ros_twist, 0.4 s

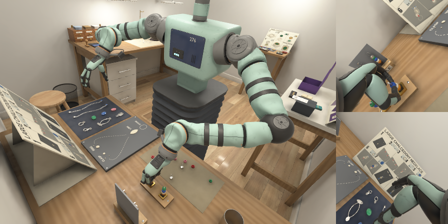R 413 -217 219, 0 0 -100, 100 0 0, 81, tips 13 -10 103, 18 89 104, 3 90 105. L 472 227 35, 0 0 -100, -100 -1 0, 3, tips 14 -27 90, 15 -48 91, 6 -38 54. Base. Camera 727 472 582, -63 -52 -57, -69 72 10

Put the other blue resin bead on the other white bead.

right_twist: {linear: {x: 0.000, y: 0.000, z: 0.000}, angular: {x: 0.00, y: 0.00, z: 0.00}}
right_gripper: {position: 0.081}
right_thumb: {thumb_x: 0.000, thumb_y: 0.000, thumb_z: 0.000}
right_index: {index_x: 0.000, index_y: 0.000, index_z: 0.000}
right_middle: {middle_x: 0.000, middle_y: 0.000, middle_z: 0.000}
left_twist: {linear: {x: 0.000, y: 0.000, z: 0.002}, angular: {x: 0.00, y: 0.00, z: -0.02}}
left_gripper: {position: 0.004}
left_thumb: {thumb_x: 0.000, thumb_y: 0.012, thumb_z: 0.002}
left_index: {index_x: -0.003, index_y: -0.011, index_z: 0.004}
left_middle: {middle_x: 0.000, middle_y: 0.000, middle_z: 0.000}
cmd_vel: {linear: {x: 0.000, y: 0.000}, angular: {z: 0.000}}
